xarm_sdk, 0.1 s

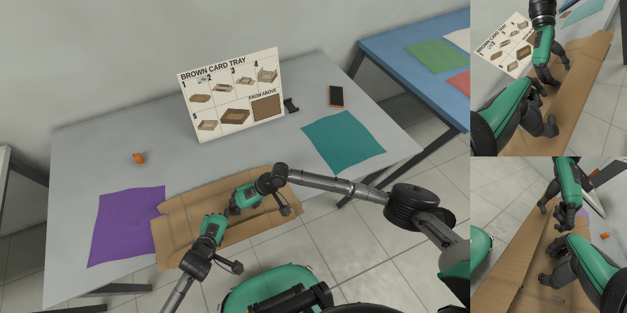R 428 16 817, 1 1 -100, 8 100 1, 45, tips 14 16 124, 21 77 126, 5 76 125, -12 78 122, -28 80 109. L 387 117 836, 13 -10 -99, -81 57 -17, 28, tips 16 -17 106, 16 -76 108, 6 -44 75, -10 -40 66, -21 -39 60. Base. Camera 201 111 1601, 49 -15 -86, -34 -94 -4
right.set_servo_cartesian([427.8, 16.2, 817.5, 179.6, 0.3, 175.7])
right.set_gripper_position(401)
right.move_thumb(14.4, 16.3, 124.2)
right.move_index(20.8, 77.4, 125.7)
right.move_middle(4.6, 75.7, 125.3)
right.move_ring(-12.3, 78.1, 121.8)
right.move_little(-27.7, 80.1, 108.9)
left.set_servo_cartesian([387.3, 117.0, 836.1, -170.3, -0.3, -125.2])
left.set_gripper_position(244)
left.move_thumb(16.1, -17.4, 106.3)
left.move_index(16.3, -76.0, 107.6)
left.move_middle(6.2, -43.9, 74.8)
left.move_ring(-10.0, -40.0, 66.4)
left.move_little(-21.3, -39.1, 59.9)
base.move(0.0, 0.0, 0.0)

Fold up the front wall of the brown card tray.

right.set_servo_cartesian([425.2, 13.6, 799.2, 180.4, -0.2, 175.8])
right.set_gripper_position(273)
right.move_thumb(16.7, 22.1, 124.0)
right.move_index(21.3, 76.7, 125.7)
right.move_middle(4.4, 77.3, 125.4)
right.move_ring(-12.3, 78.3, 121.8)
right.move_little(-27.8, 80.3, 108.9)
left.set_servo_cartesian([381.3, 120.7, 838.9, -170.4, -0.3, -125.3])
left.set_gripper_position(234)
left.move_thumb(14.1, -17.9, 105.4)
left.move_index(16.1, -75.7, 107.1)
left.move_middle(6.1, -44.1, 75.0)
left.move_ring(-10.2, -40.3, 66.2)
left.move_little(-20.5, -39.3, 59.6)
base.move(0.1, 0.1, 0.0)
